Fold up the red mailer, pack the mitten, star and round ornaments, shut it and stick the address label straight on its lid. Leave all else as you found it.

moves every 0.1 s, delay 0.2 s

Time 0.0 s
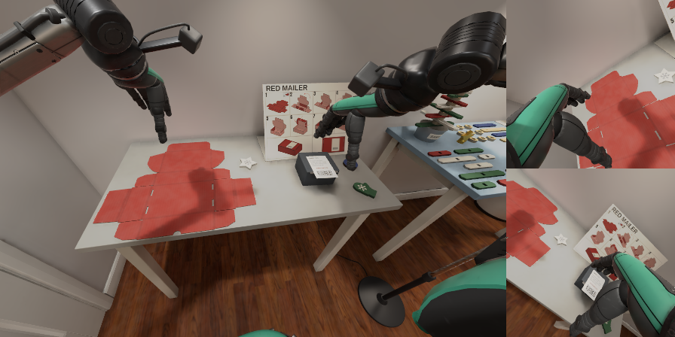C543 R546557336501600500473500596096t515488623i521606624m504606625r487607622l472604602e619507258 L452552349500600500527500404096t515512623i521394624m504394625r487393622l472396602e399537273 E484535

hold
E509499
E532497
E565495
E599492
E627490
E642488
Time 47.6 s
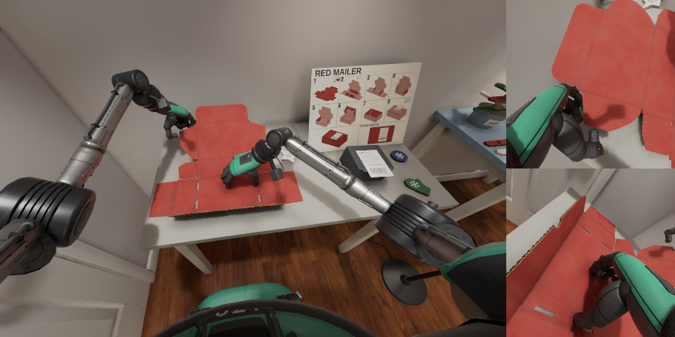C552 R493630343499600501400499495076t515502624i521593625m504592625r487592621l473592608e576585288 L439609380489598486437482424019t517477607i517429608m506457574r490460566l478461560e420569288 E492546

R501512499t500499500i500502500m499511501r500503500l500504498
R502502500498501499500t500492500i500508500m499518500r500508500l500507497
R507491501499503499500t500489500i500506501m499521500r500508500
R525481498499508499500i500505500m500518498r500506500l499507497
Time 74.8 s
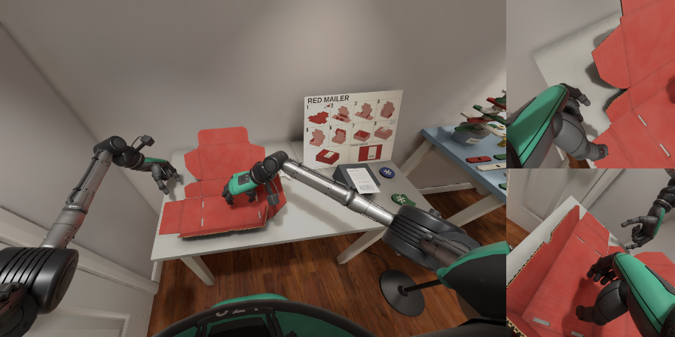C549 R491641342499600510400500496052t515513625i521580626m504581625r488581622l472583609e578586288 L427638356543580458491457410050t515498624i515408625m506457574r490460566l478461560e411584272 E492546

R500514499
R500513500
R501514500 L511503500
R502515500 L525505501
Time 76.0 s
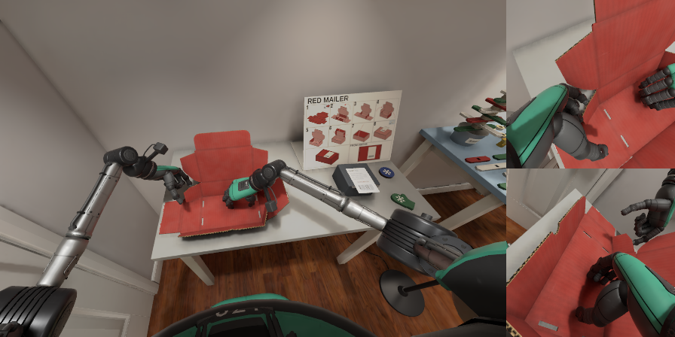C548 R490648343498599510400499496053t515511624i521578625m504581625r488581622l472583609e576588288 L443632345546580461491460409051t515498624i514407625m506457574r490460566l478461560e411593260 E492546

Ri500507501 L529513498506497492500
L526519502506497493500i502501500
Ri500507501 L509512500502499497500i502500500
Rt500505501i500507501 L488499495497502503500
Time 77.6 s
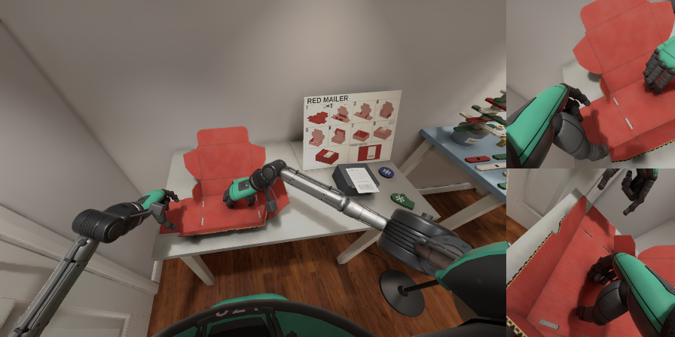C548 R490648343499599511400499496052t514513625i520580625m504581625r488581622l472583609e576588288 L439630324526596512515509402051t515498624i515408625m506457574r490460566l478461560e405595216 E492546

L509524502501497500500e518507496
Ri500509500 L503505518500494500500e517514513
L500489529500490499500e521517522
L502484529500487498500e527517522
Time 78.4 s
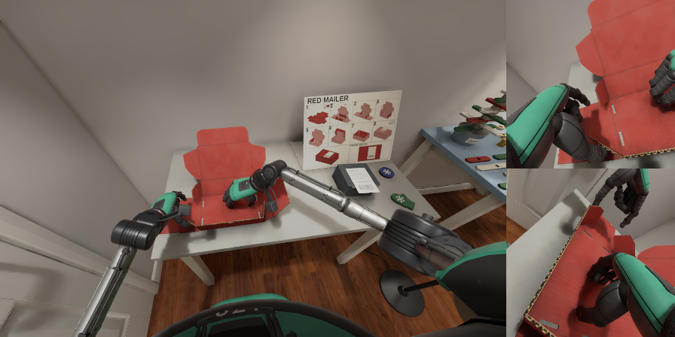C548 R490648343498599511400498496052t515513624i521580625m504581625r488581622l472583609e576588288 L445635331524594523537513408052t512500624i515408625m506457574r490460566l478461560e423602214 E492546

Ri500510500 L523511504504489491500t506498501e518502496
L524513498504494492500t505500500e506499492
L512508498502499496500t503501500e493498496
L491500504498502502500e483499507
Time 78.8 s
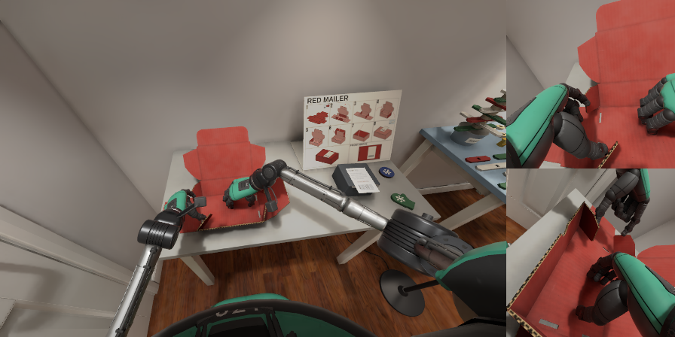C548 R490647343499599511400499496052t515514625i521580626m504581625r488581622l472583609e576588288 L454636334530589533553513416049t516497625i515408625m506457574r490460566l478461560e434605215 E492546

L478490505496504506500t500502500e476498510
Rt501503500i500509500 L479480498497507506500
L484475489497510505500t499502500
Rt500503500 L486473485497511504500t498501500
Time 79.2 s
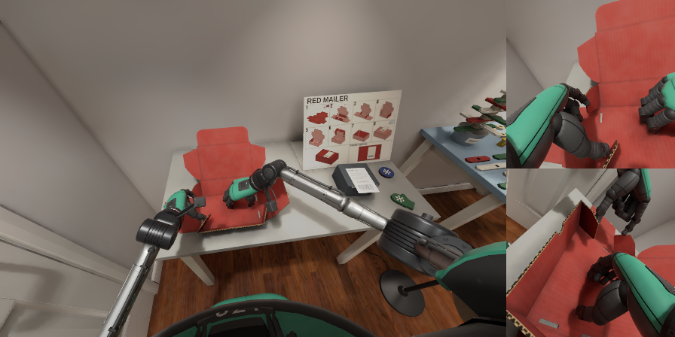C548 R490648343499599511400499496052t515514625i521580625m504581625r488581622l472583609e576588288 L451634334528591531550513415050t518498625i515408625m506457574r490460566l478461560e429604216 E492546

L490479489498509503500
L495490495
L498498501
hold
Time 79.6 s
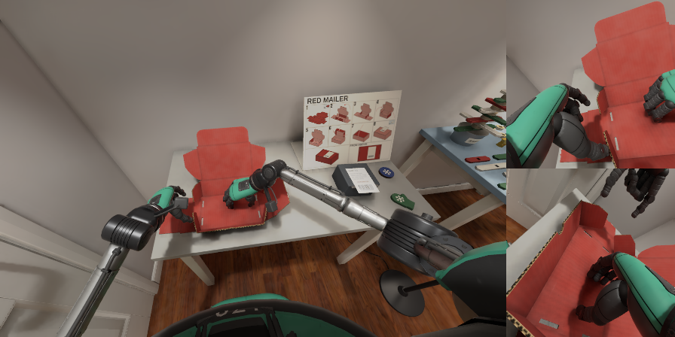C548 R490648343499599511400499496052t515514625i521580625m504581625r488581622l472583609e576588288 L447625328527593525538514408051t516499625i515408625m506457574r490460566l478461560e417600215 E492546

Rt500503500
hold
Rt500502500
L498501502
hold
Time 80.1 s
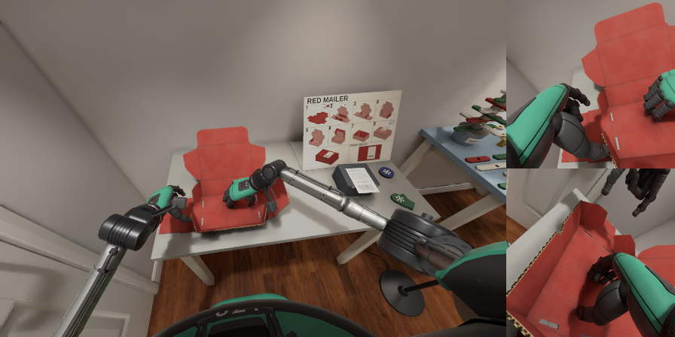C548 R490648343499599511400499496052t515514624i521580625m504581625r488581622l472583609e576588288 L446624328527593525538513408051t516499625i515408625m506457574r490460566l478461560e416600214 E492546

hold
hold
Le506503499
L499500502e519507496
Le531509495
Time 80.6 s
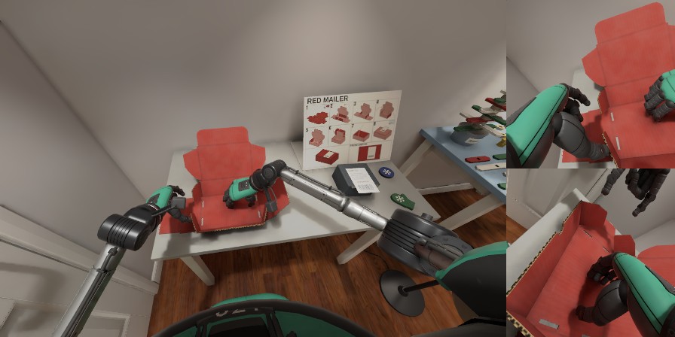C548 R490648343499599511400499496052t515514624i521580625m504581625r488581622l472583609e576588288 L446624328527593525538513408051t516499625i515408625m506457574r490460566l478461560e416600214 E492546

Ri500510501 L500500503e537509495
Le538507497
Le535506498
hold
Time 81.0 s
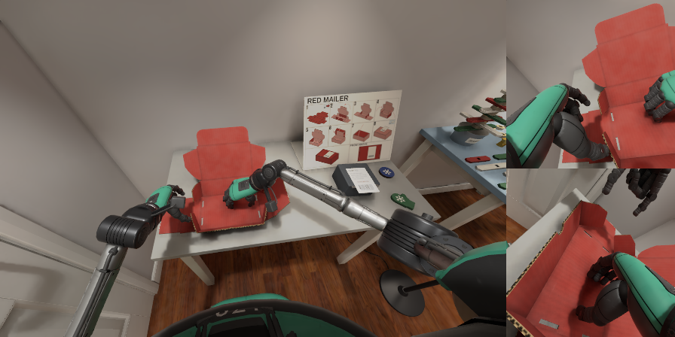C548 R490648343499599511400499496052t515513624i521580625m504581625r488581622l472583609e576588288 L446624328528593525538513408051t516499625i515408625m506457574r490460566l478461560e426603213 E492546

hold
Rt501502500i500511500 L498500502e503500499
hold
L499501502500500500500
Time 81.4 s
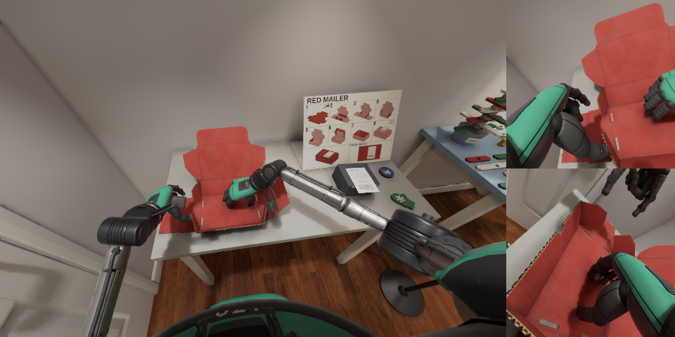C548 R490647343498599511400499496052t515513624i521580626m504581625r488581622l472583609e576588288 L446624328527593524538513408051t516499625i515408625m506457574r490460566l478461560e435604212 E492546

L498501503500502501500i500502499
L492503503500513505500t499496498i500508491
L484504503500527509500t500492492i501513482
L478505503500535511500t500489485i501510485
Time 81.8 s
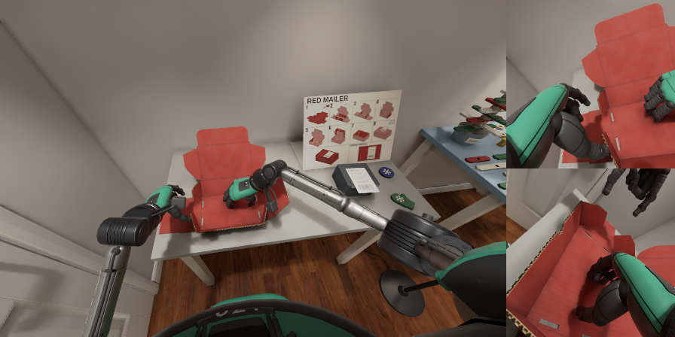C548 R490648343498599511400499496052t515514624i521580625m504581625r488581622l472583609e576588288 L446624328527593524537513408051t516499625i515409625m506457574r490460566l478461560e435604212 E492546

Rt501501500 L476505503501537511500t501490484i501502492
L477507504501538511500t500496491i500501498e437471519
L479509506501538510500t499499498e449471524
Rt501501501 L480512507501538508500t500495500i501506498m500500499r500500498l501500498e461475528
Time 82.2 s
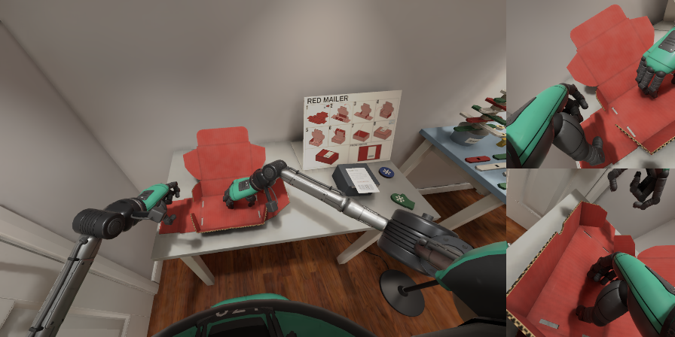C548 R490648343498599511400499496052t515513624i521580625m504581625r488581622l472583609e576588288 L439626328521597515492516402032t516486611i516422608m506457574r490460566l478461560e410598217 E492546

Ri500511500 L480514508502539507500t500499500i500501500m500499500r500499500l501500500e473481531
L481517509502539506500t501499498i500499500r500500501e486489535
L483519510502539504500m500500501r500500501e496495539
Rt500501500 L484524511502539504500
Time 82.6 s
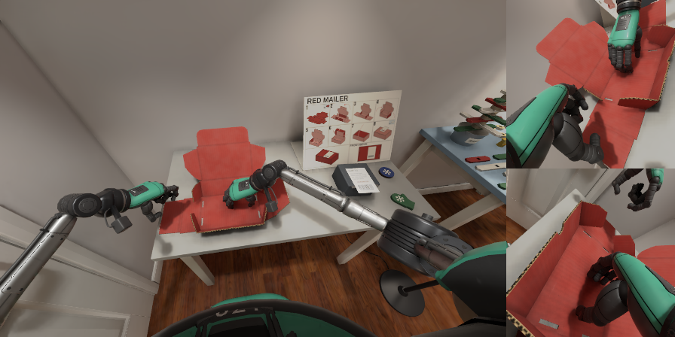C548 R490648343498599511400499496052t515513624i521580625m504581625r488581622l472583609e576588288 L432630330514599507440514421026t516483608i516426607m506457574r490460565l479461559e394588228 E492546

L486529511502538503500
L490536509501528503500
L495541505501516502500
L498535502
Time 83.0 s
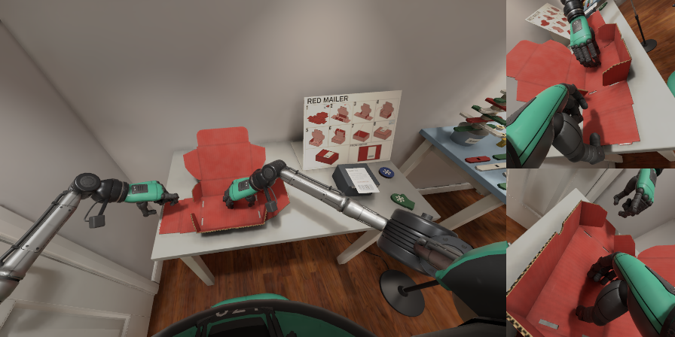C548 R490648343499599511400499496052t515513624i521581625m504581625r488581622l472583609e576588288 L426639334511599503407512464028t516483607i516423607m506456575r490460566l479461560e394587245 E492546

L499522502
L499510502
hold
Lt499500500
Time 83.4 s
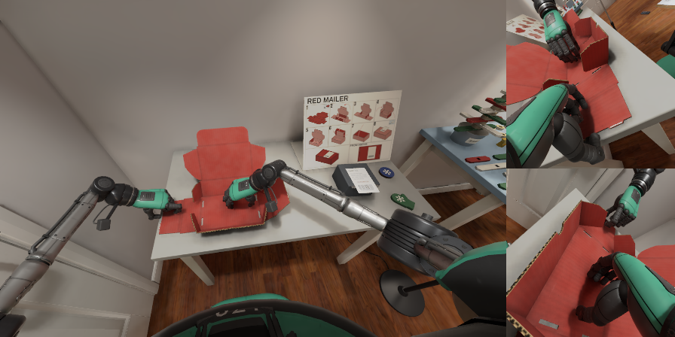C548 R490648343499599511400499496053t515513624i521581625m504581625r488581622l472583609e576588288 L425652334510599503403511478028t516483607i516423607m506456575r490460566l479461560e399589252 E492546

Ri500510501
hold
R501515500 L502503502
R501516500 L505503502
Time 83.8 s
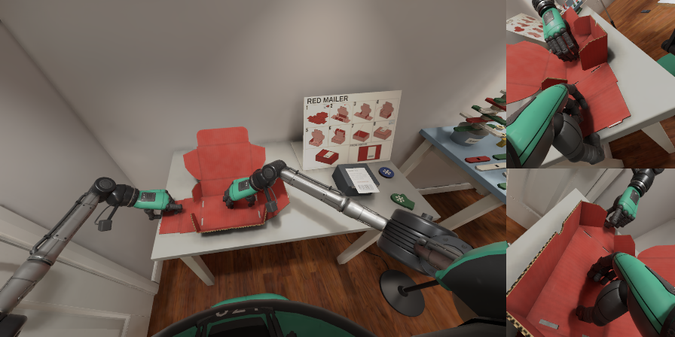C548 R490648343498599511400499496052t515513624i521581626m504581625r488581622l472583609e576588288 L425652335510599503403510478028t516483607i516423607m506456575r490460566l479461560e399589252 E492546

Ri501510500 L508503503
L510502503
L509502503
L508502502
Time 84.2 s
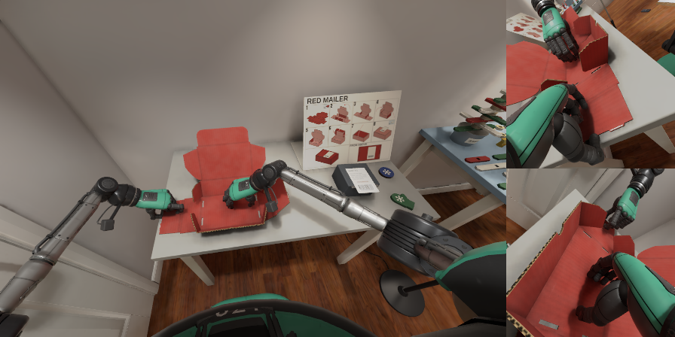C548 R490648344498599511400498496053t515513624i521580626m504581625r488581622l472583609e576588288 L426652335509600503403510478030t516485607i516423607m506456575r490460566l479461560e399589252 E492546

Rt500503501 L507497502499501498500
L507491502500500497500t500496499
Rt500504501i501512500 L507484503501500493500t501495498
Rt500504500 L509480502502500489500t501494497
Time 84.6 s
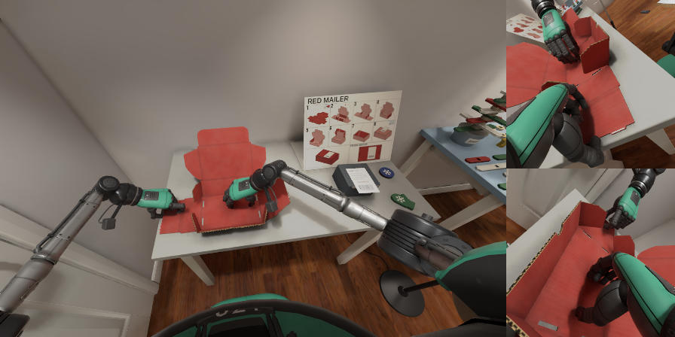C548 R490648343498599511400499496053t515512625i521579626m504581625r488581622l472583609e576588288 L427651335510599503403510479032t515487608i516423607m506456575r490460566l479461560e400589252 E492546

L512478503503500486500t501493497
L516479503503500484500t500492496
Ri500513500 L521482504503500484500
Rt499505500 L525487505502501485500t500494497
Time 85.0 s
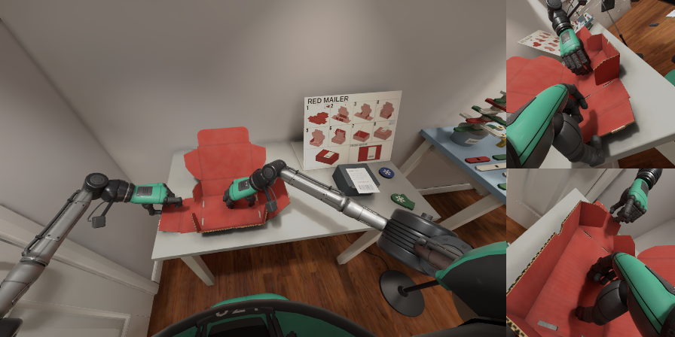C548 R490648344499599511400499496053t515512625i521579626m504581625r488581622l472583609e576588288 L429642336524597507405525479031t516486608i516423607m506456575r490460566l479461560e399589250 E492546

Rt499504499i500512499 L525494505501501488500
L519500505500500492500t500501500
L499502502499500499500
Rt500502500 L478504499498500505500t499505502
